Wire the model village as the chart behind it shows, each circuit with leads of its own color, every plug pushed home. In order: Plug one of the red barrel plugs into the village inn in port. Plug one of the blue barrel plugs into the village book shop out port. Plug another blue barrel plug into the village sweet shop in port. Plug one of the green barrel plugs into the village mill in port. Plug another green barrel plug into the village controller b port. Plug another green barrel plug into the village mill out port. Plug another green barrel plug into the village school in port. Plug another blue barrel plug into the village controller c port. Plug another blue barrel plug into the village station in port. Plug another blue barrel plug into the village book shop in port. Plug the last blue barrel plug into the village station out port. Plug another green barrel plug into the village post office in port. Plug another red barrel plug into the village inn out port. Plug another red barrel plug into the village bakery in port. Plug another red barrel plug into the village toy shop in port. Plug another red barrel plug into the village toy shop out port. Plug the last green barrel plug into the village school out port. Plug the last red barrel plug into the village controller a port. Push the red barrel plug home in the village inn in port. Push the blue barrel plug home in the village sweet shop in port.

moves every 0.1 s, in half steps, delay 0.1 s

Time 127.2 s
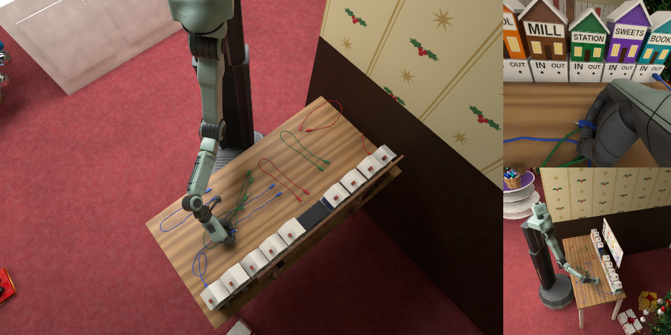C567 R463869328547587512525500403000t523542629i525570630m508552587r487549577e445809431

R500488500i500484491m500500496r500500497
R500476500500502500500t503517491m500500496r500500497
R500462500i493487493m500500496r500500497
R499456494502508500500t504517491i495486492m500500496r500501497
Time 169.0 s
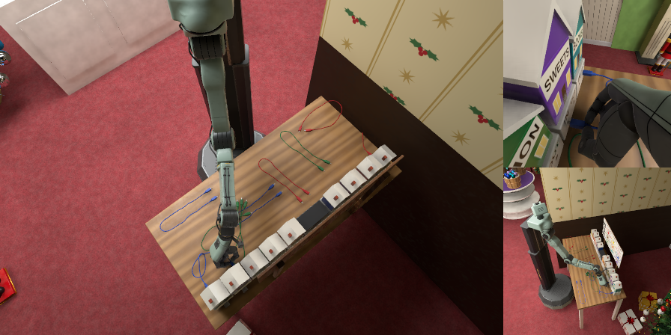C567 R462862293538587470415520452000t520542629i525567631m508552577r487550569e458801414

Ri503485490r500501499
hold
hold
hold
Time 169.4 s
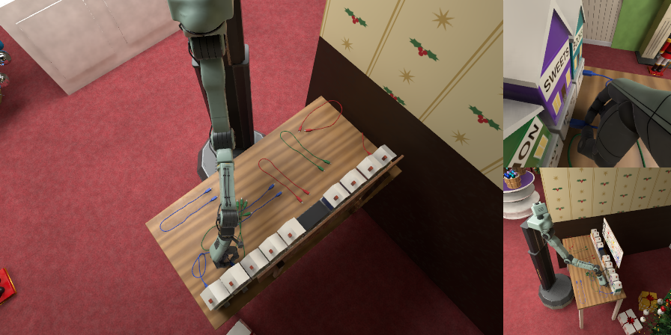C567 R462863293538587470415520452000t521543629i525567631m508554576r487551567e458801414

hold
R508498492
R511498487
R513496485
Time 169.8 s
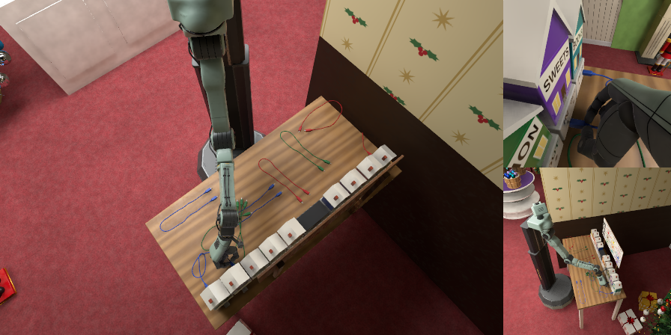C567 R462863293538588470415521452000t521543629i526567631m508554576r487551567e458801413

R516496482
R516498482
R516496482
Rt504516491i502483489
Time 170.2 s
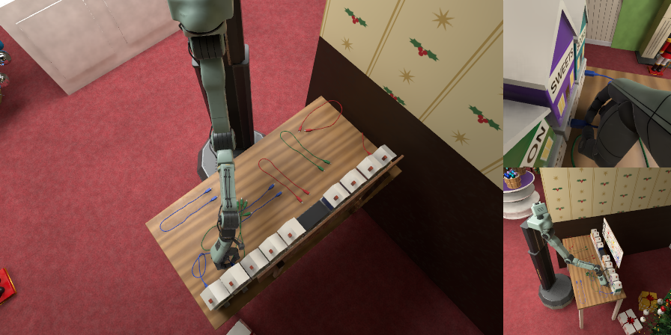C567 R463863292538588470415521452000t520543628i526568631m508554576r487551567e458800412

R514498482
hold
hold
hold
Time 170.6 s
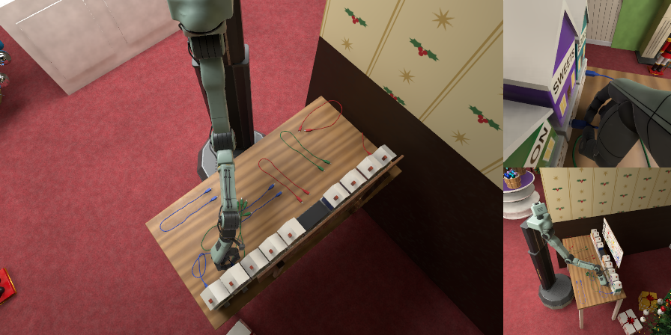C567 R463863291538587470415521452000t519542628i526568631m508554576r487551567e458800412

R504498493t505514493i501485491
R500498500t502506498i500493497
R500498500t500500499i501500500
R498498500t500499500i501501500
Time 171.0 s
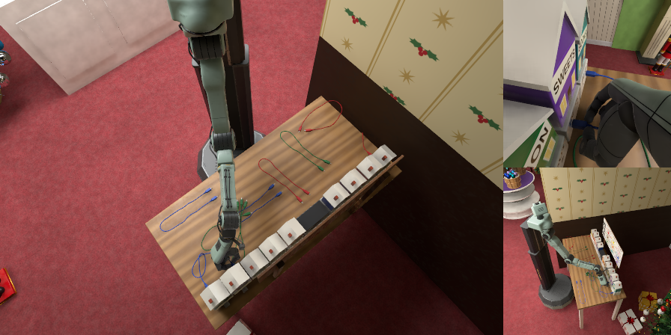C567 R463862291538587470415521452000t519542628i526568631m508554576r487551567e458800412

R498492500
R497484503t500498500i500501500
R492474508t500497500i500502500
R489466515500498500500t501494500i499507499m500499503r500499502
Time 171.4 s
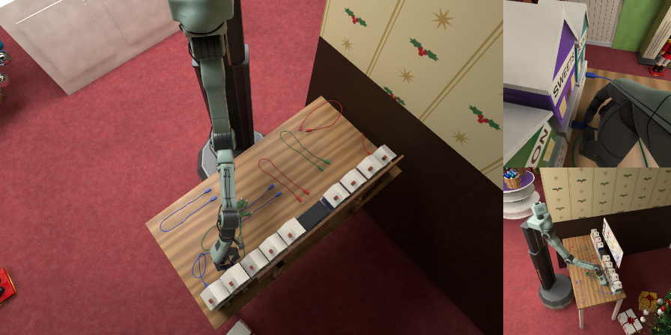C567 R463861292538587470415520451001t519541628i527569631m508554576r487551567e458800413

R495468530498488500500t502494500i498508499m500499507r500498506
R504474544499476502500t503497501r500499508
R521484561497464503500i498502500m500500507r500499507
R536494576495452503500m500500507r500499506
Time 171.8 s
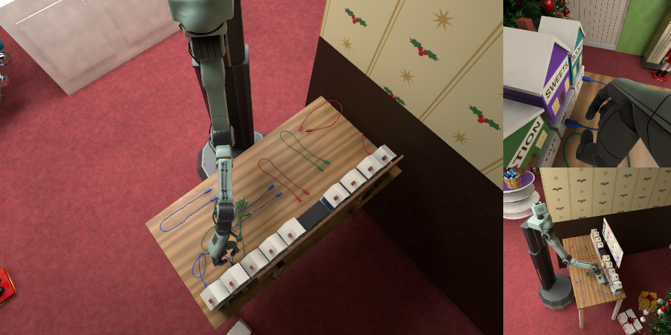C567 R462854298540587472419519444011t520535628i525577630m508553582r487550572e456805420

R544504584495444503500i499500500m500500506r500499505
R549506587494442501500m500500504
R550506589494440501500
R550506589494438501500
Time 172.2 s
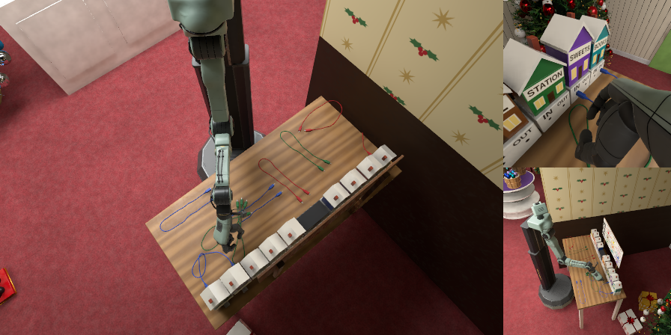C567 R471853316545588486447514416010t522536629i524577630m508553589r487549579e455811438

R550508589494440499500
R552508588493440497500
R552506588493440497500
R550506589493440497500
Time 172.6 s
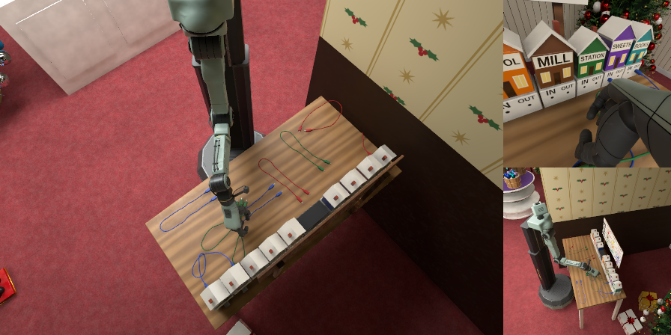C567 R482855337547588502489508401010t522536629i524577631m508553589r487549580e454814451

R550508589495440495500
R551506587497440495500
R548506581497444495500
R539506571497452495500
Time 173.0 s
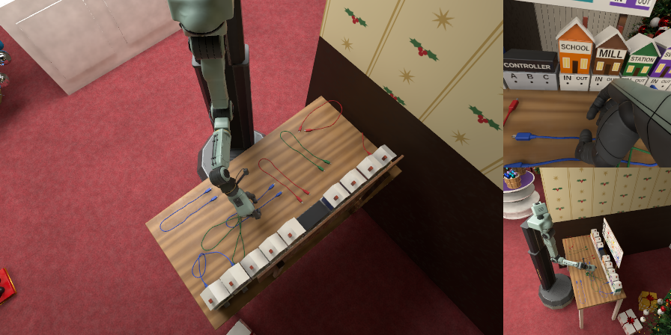C567 R494856357543588518534503406011t522536629i524577631m508553589r487549580e454815459

R528504551499464496500
R518502531501478496500
R510502514501490498500
hold
